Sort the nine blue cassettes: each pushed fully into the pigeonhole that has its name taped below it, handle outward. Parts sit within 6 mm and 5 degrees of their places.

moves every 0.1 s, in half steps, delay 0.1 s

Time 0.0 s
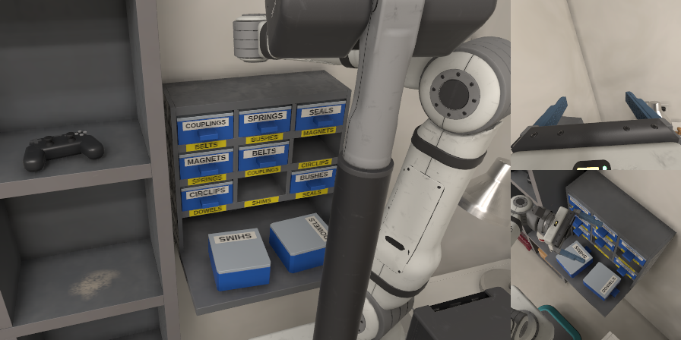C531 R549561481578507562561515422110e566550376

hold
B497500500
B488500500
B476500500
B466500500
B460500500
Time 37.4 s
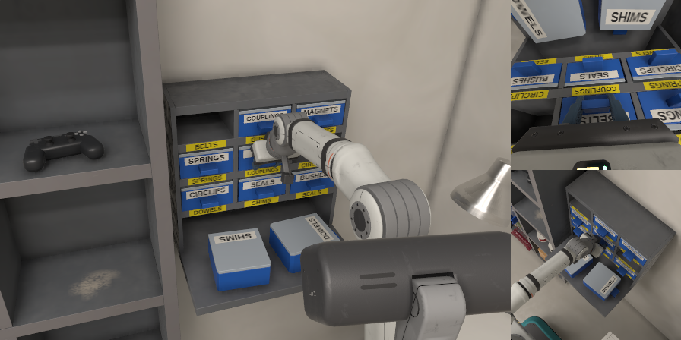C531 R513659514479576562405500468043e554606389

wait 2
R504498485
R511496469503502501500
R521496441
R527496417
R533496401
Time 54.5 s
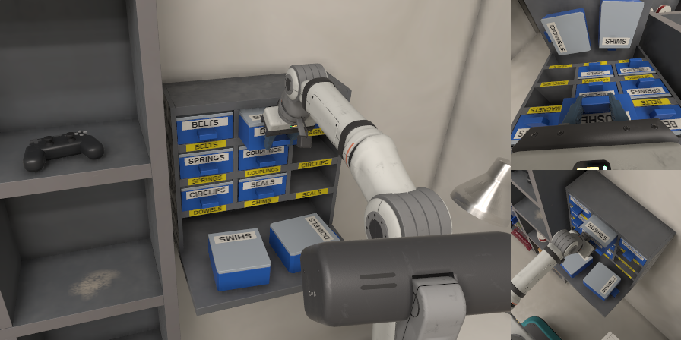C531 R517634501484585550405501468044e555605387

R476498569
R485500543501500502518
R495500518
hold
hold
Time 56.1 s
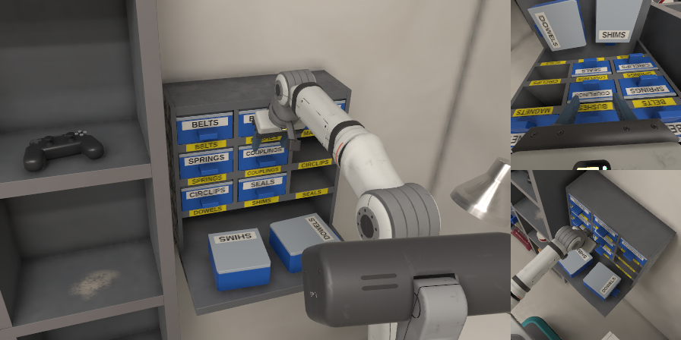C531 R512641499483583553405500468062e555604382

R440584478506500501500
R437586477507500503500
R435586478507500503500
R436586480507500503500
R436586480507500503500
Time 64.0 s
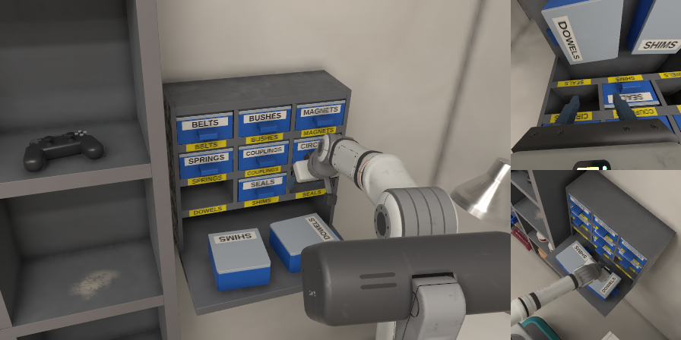C531 R533672507480576561405500469062e560603381

R420554477
R425548485
R438536512
R453522538
R470508549
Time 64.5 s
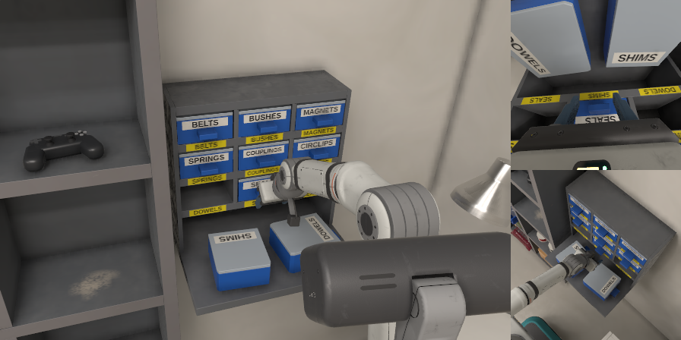C531 R517683506480576561405500469062e556604385

R481502544500500500470
R490498528
R494498513
R499498503
hold
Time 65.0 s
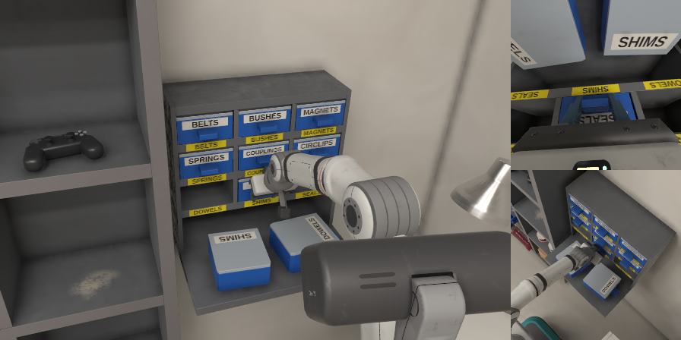C531 R513683514480577561405500469044e553607394

hold
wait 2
R504498485
R511496466
R523496437
R530496415
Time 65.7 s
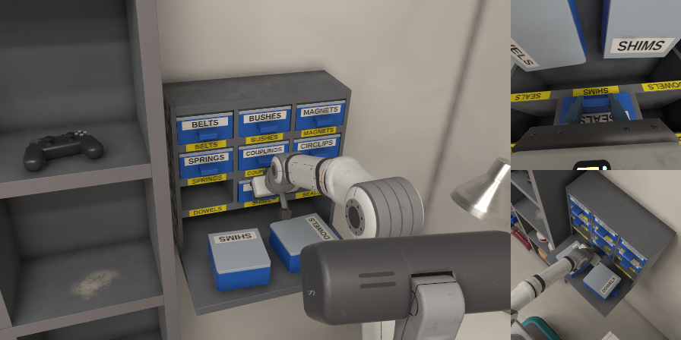C531 R514683511480577561405500469043e554606391

R535496400
R536498395
R536498392
R538498395
R548498406
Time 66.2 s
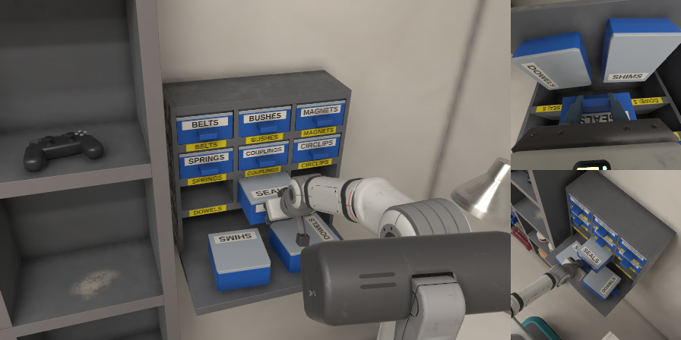C531 R523682482480576561405500469043e563601362

R561500426
R580500466
R598498502500500500500
R607500527
R606498537
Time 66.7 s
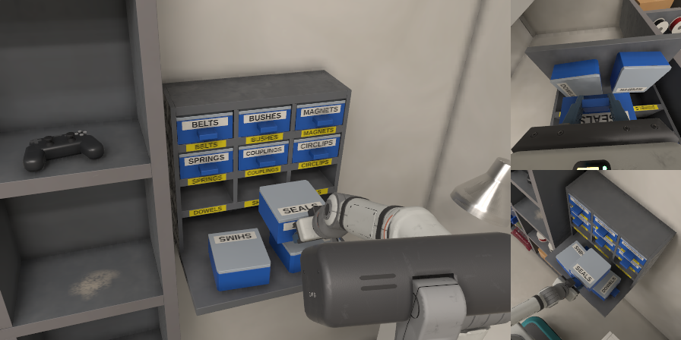C531 R543682471479577561405499468043e565601350

R595498550
R578498559
R546500558
R515498548
R499498532
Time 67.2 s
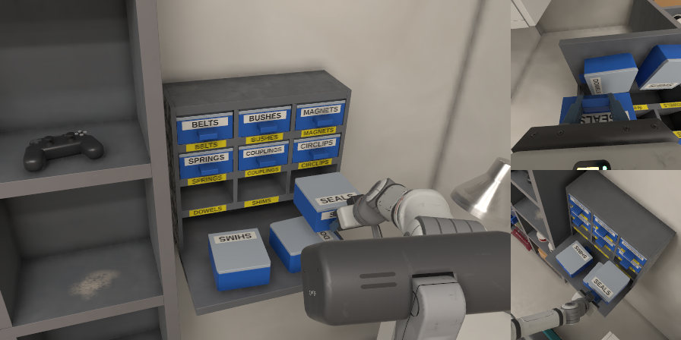C531 R563683484479577560405499468043e564601363

R497498517
R498498508
hold
R499498503503500501500
R500498500
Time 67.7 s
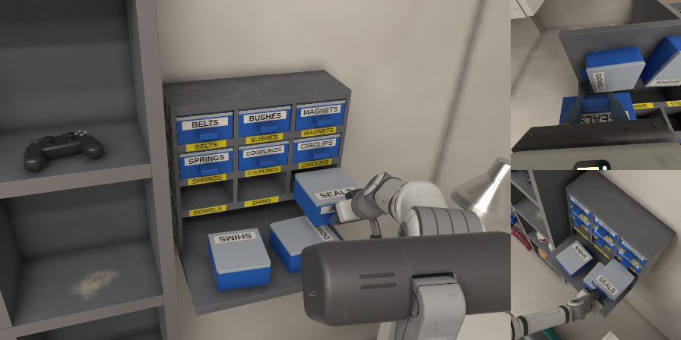C531 R562682487480577561405500468043e565601366

hold
hold
R496498512
R491498523
R489500531
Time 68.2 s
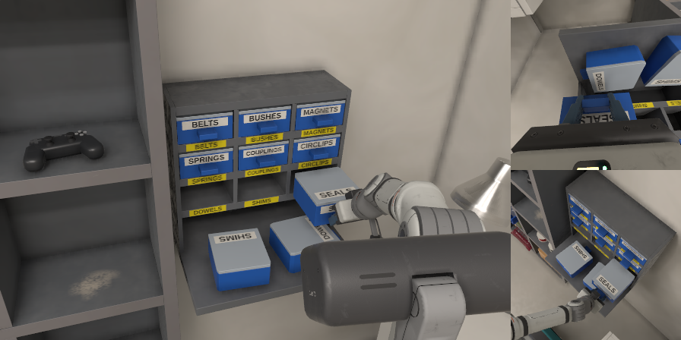C531 R561682489480576561405500469043e565601368

R488500537
R483498550
R477498563
R470498582
R468498596
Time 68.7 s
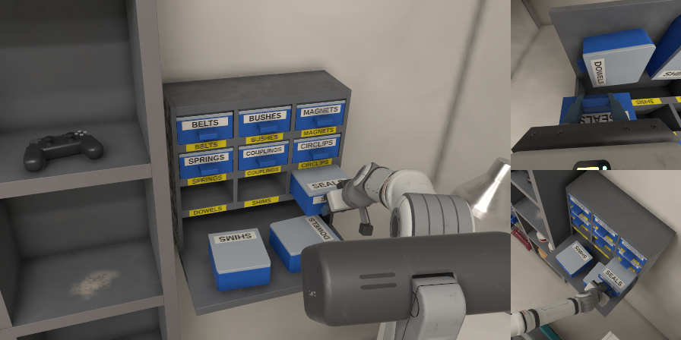C531 R558683500480577561405500469043e565602377

R467500599
R467500591
R475498567
R485500543500500500519
R495498518
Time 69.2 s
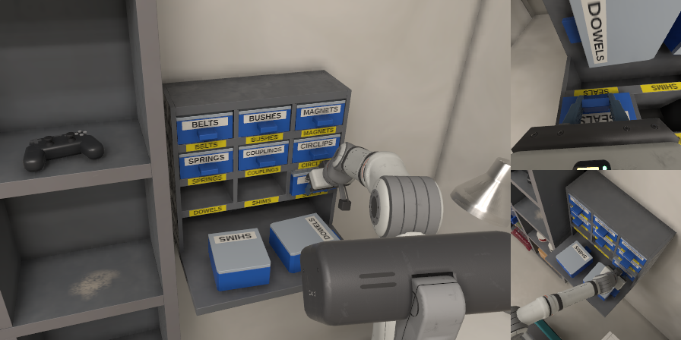C531 R549683525480577561405500469043e563609400

R499498506
hold
hold
hold
hold
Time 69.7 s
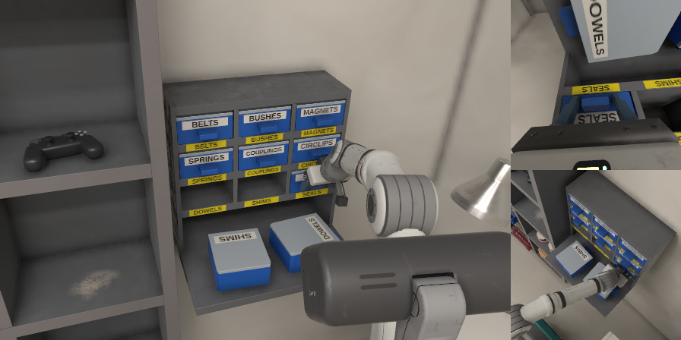C531 R549683526480577561405500469062e563610401

hold
R504500488
R511500469
R520500443500498500500
R527500425500494500500
R528506431500482500500
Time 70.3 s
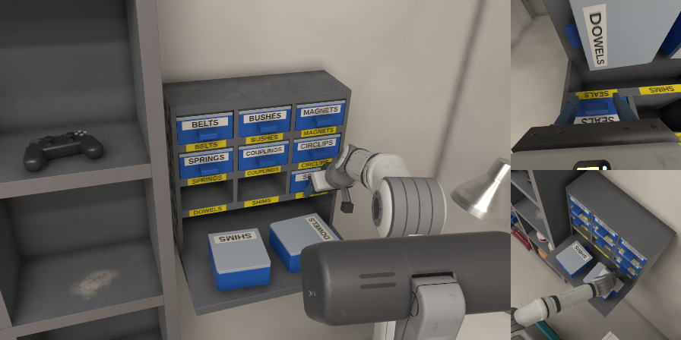C531 R553683515479577561406500467062e564606391

R526514449500468500500
R521520477500452500500
R515522497500444500500
R512524507500440500500
R510524508500438500500
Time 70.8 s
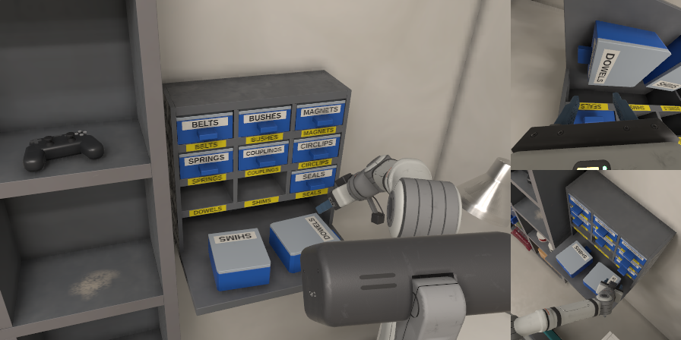C531 R558688509456577547428500431062e570608396

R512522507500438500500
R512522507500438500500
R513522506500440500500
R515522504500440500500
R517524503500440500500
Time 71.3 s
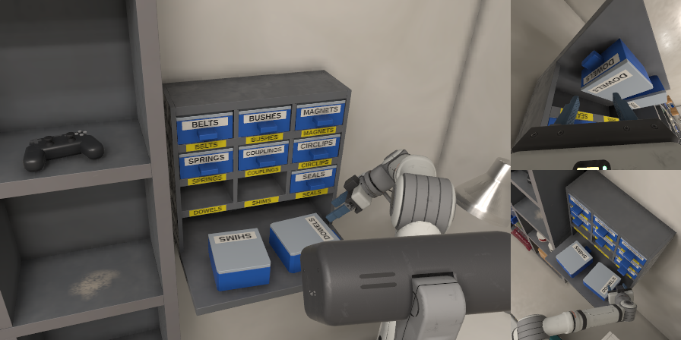C531 R561694510438577515476500403062e577619415

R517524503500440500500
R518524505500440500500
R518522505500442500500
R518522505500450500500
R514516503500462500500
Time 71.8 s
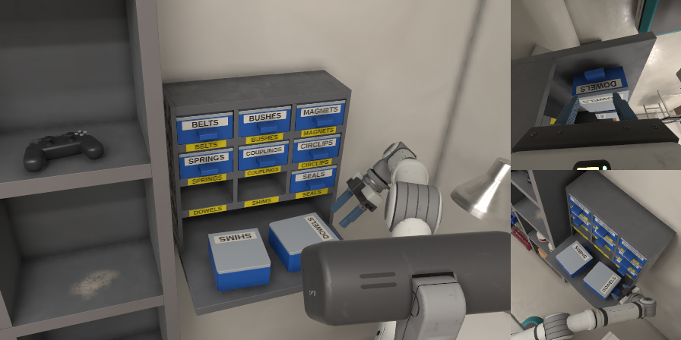C531 R566700512438577482528500404062e582635433

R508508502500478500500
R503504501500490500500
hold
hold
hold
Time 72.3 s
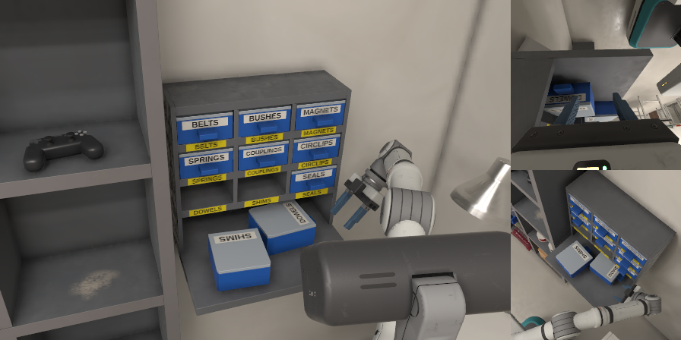C531 R567702512441576475539500408062e582640437

R486500497506504498527
R470502494514510500500
R442504488528516498500
R423510486539522498500
R411510482545526496500
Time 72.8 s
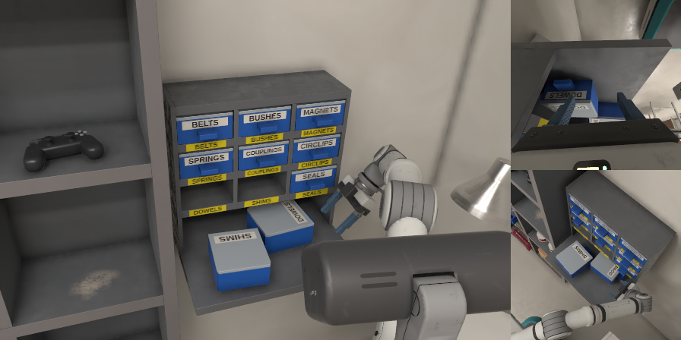C531 R556703510440580496529517406088e576626425

R410508480547528495500
R418508485543526496500
R428508490537522497500
R445516508522514497500
R461520521509506499500
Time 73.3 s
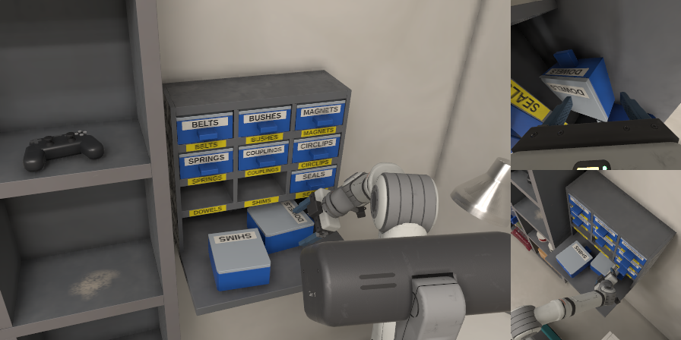C531 R537705507445577534511547412089e567613408

R480518520
R493510507
hold
R500502500
R500502500500500500500
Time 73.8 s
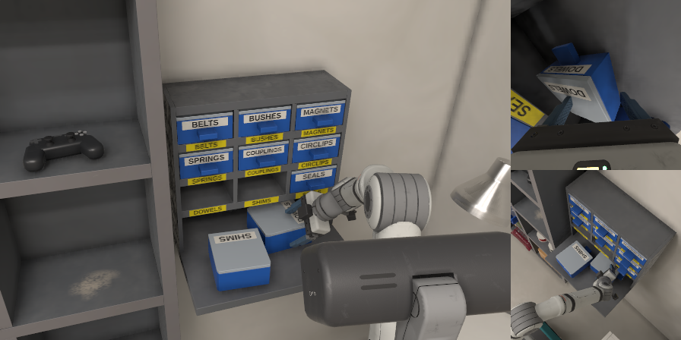C531 R533708510446576536510549413089e564614409

hold
hold
R500504500
R502504499
R509506489
R519506478
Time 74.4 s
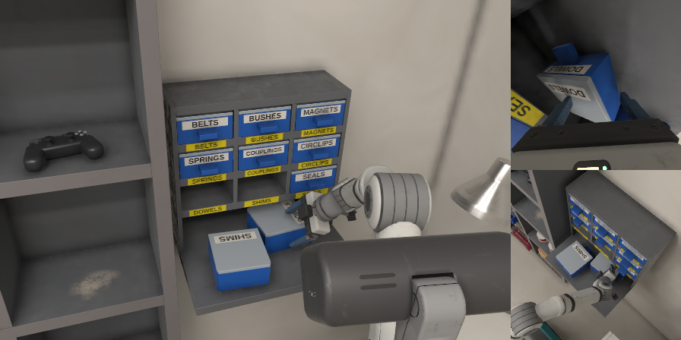C531 R534708510446575537510550414090e565614409

R529504464
R533504456
R536504452
R536504452
R537504454
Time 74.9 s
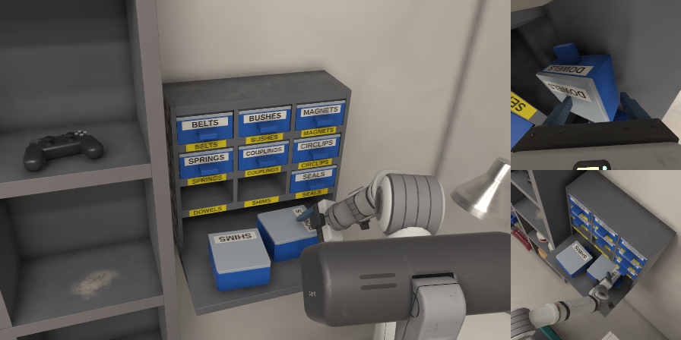C531 R542708499445575537510550414090e568610401

R538504453
R538502460496498498500
R539498469493496500500
R553486493486492500500
R568472515477486498500
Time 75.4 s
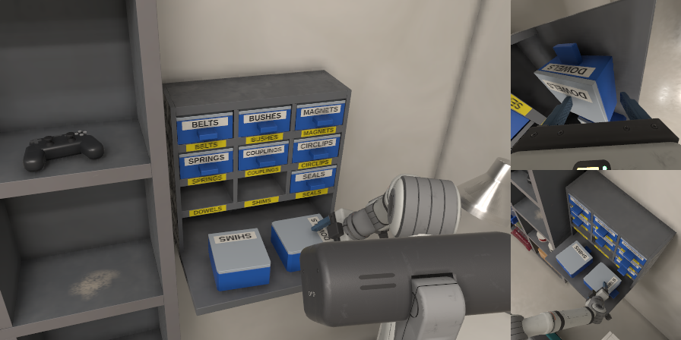C531 R553707491444577532513546412089e571608397

R576466531470480498500
R573468541466478499500
R550480553458476502500
R522494562453474505473
R504504560457478504500
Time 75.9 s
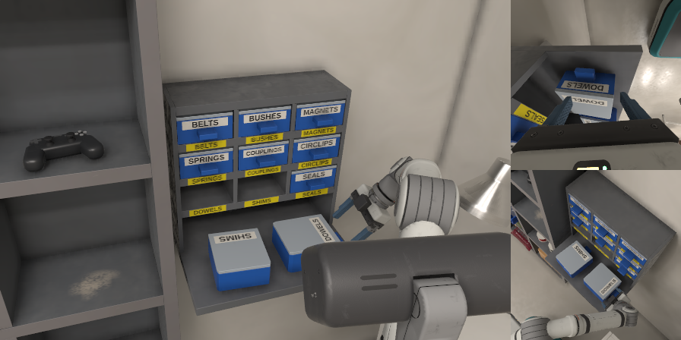C531 R568700501441581498529519406089e579618413

R499504549466482503500
R496500527481490503500
R496502512491496504500
hold
R498500501500500500500
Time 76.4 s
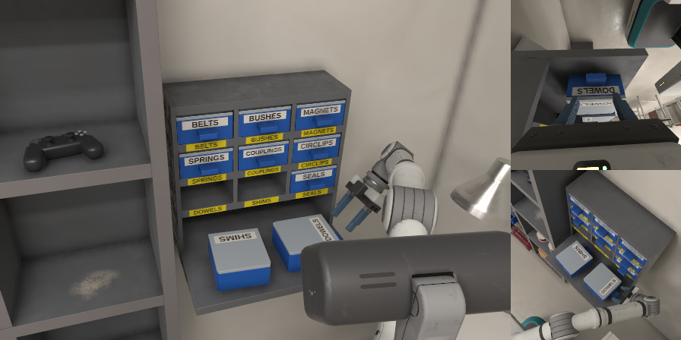C531 R568701509441576474539499408062e582638435

hold
R500498500
R500500500
R499512498500504500500
R497528495500508500500
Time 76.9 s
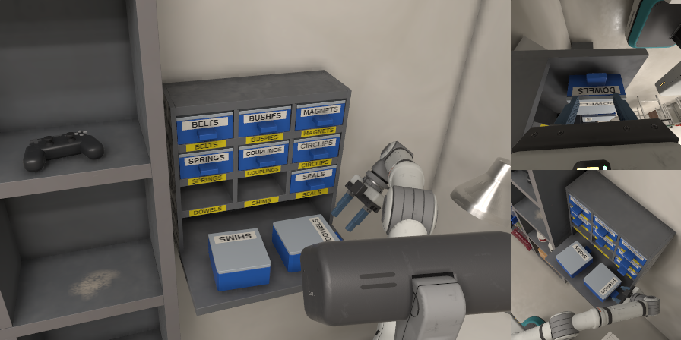C531 R568702509441576475538499407062e582637435

R493550493500512500500
R487566492500514500500
R482566491500510500500
R480550492
R487528494
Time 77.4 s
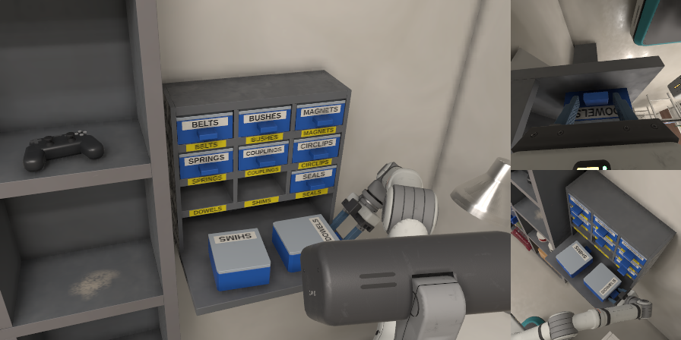C531 R564716507439576480530499405062e581636434

R494512499
hold
hold
R500500500500502500470
hold
hold
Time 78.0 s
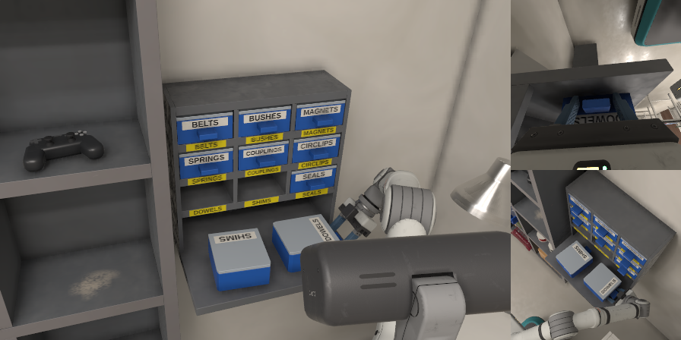C531 R563719507439576481529499404062e581636434

hold
hold
hold
hold
hold
R499484498
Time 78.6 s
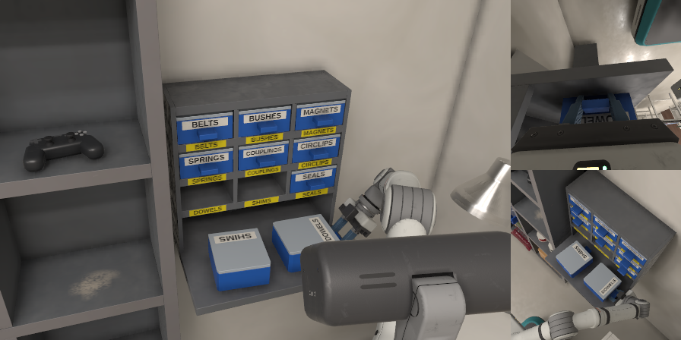C531 R563719507438576481529499404044e581636434

R501466497
R504440485501508502500
R511422469499518503500
R515422447499532503500
R516438430499542503500
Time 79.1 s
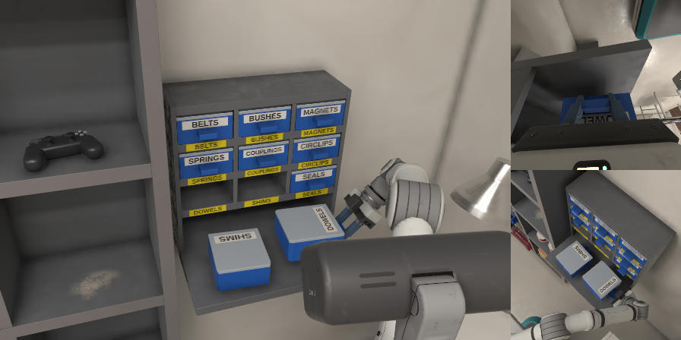C531 R565706503437577487520500402044e581629428

R507450421499548503500
R492452419498550501500
R466460424498548501500
R443470432498544501500
R425478442498542501500
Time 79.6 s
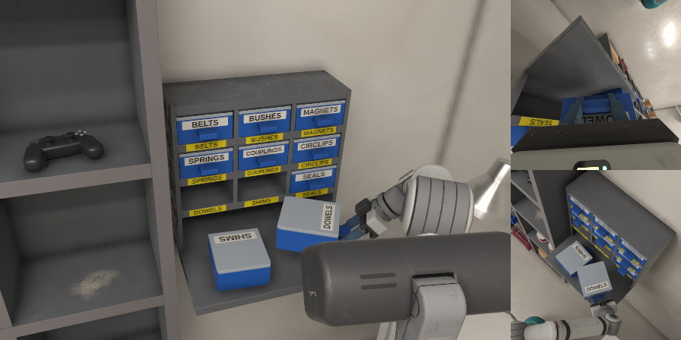C531 R559693481438576518471499404044e573606390

R415480448500540500500
R412482450501538502500
R410484452499536503500
R411484453499536503500
R411482456501536502500
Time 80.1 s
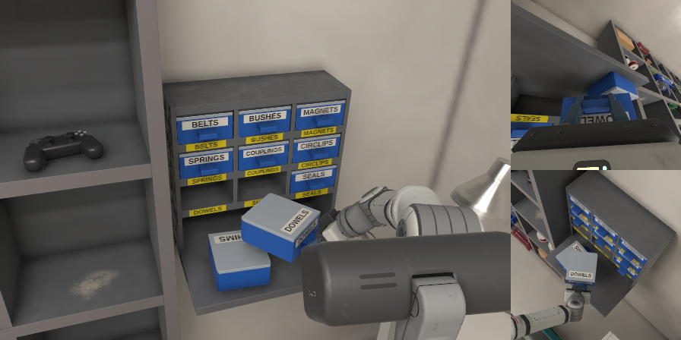C531 R538690470448577537441499419044e565601368

R412484458501534502500
R416486460501532502500
R426486468501528502500
R437486474499524503500
R445488479499522503500
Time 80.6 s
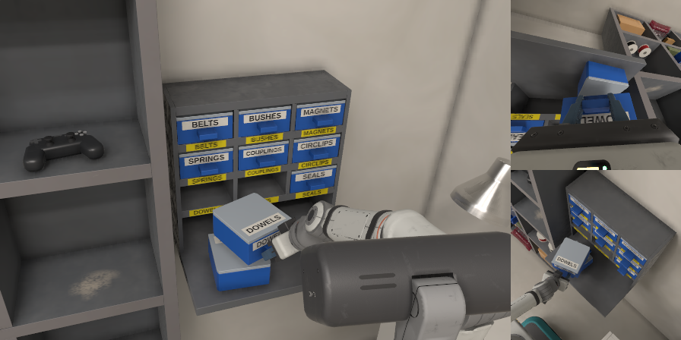C531 R515686459463577552418500442044e568601350

R445490479501522502500
R442490481501520502500
R441490484501520502500
R442490488501520502500
R438490505502520503500
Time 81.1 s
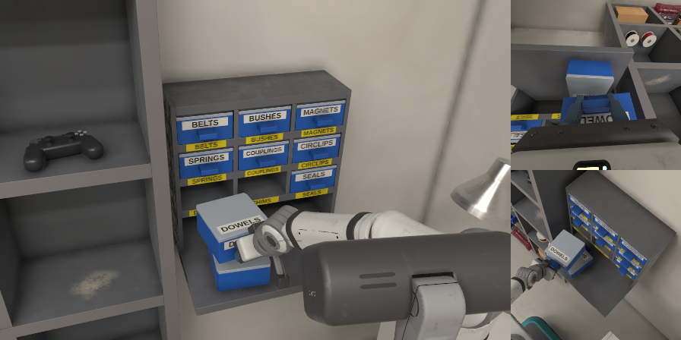C531 R500684455474577559409501459044e569601353

R437492528502518503500
R451496538501512502500
R473496532
R490496521
R497496514
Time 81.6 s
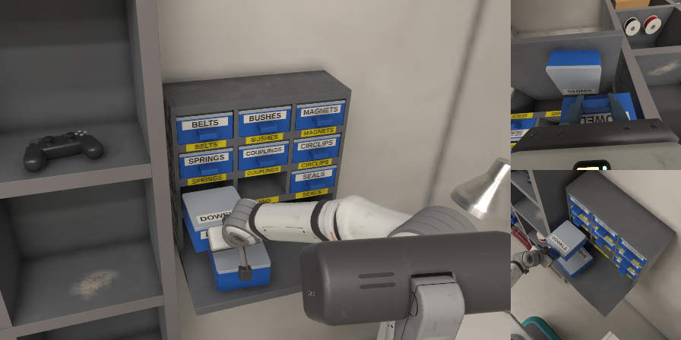C531 R490683462479577561405500467044e560601363

R498498508
R499496503503502501500
hold
R500498500
hold
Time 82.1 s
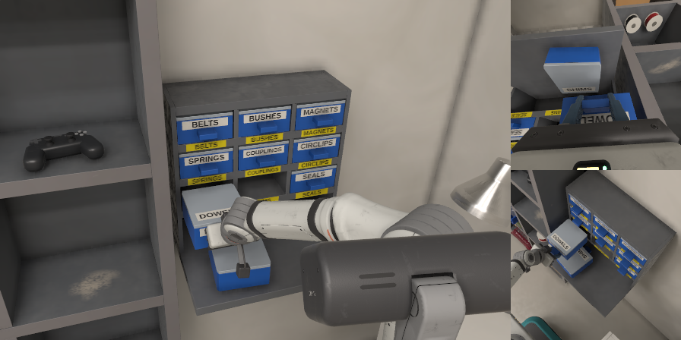C531 R489683463479576561405500468044e560601364

hold
R498498511
R496498522500502500500
R492498532
R488498537
R483498550
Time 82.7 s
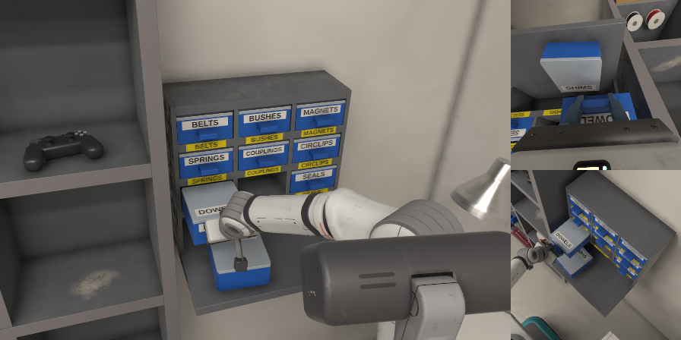C531 R488683469480577561405500469044e556601368

R478498565
R472498584
R468498596
R467500599
R470500592
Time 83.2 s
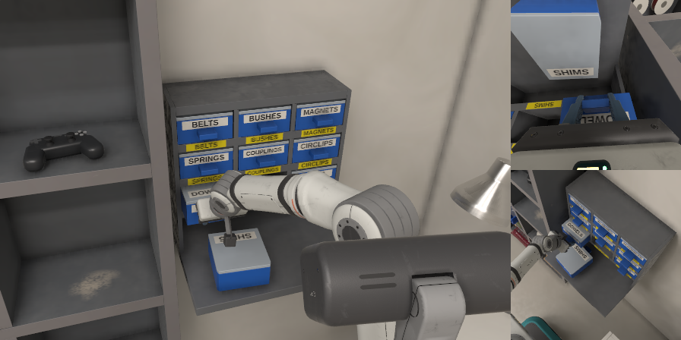C531 R480683491480577561405500469044e545606385

R478500568
R485502543500500500518
R495500518
R499500506
hold
